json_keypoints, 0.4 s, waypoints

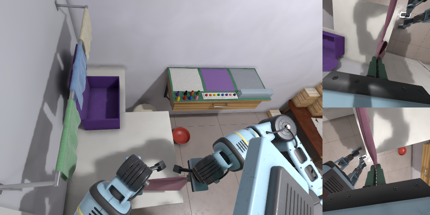R 291 100 348, 12 -2 -99, 97 -20 12, 4. L 338 328 427, 17 -3 -99, -97 19 -17, 3. Base. Camera 172 377 1139, 50 -28 -82, -31 -94 13
{"right": {"points": [277.4, 102.0, 467.0, 279.6, 102.2, 346.4, 303.0, 97.3, 349.3]}, "left": {"points": [317.2, 331.9, 545.5, 326.4, 330.3, 425.3, 348.6, 325.9, 429.3]}, "base": [0.0, 0.0, 0.000]}

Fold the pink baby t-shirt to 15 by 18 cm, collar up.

{"right": {"points": [277.5, 102.0, 466.8, 278.6, 102.4, 346.1, 304.2, 97.1, 349.2]}, "left": {"points": [317.2, 332.1, 545.3, 328.0, 330.1, 425.4, 347.3, 326.3, 428.8]}, "base": [0.1, 0.0, 0.000]}
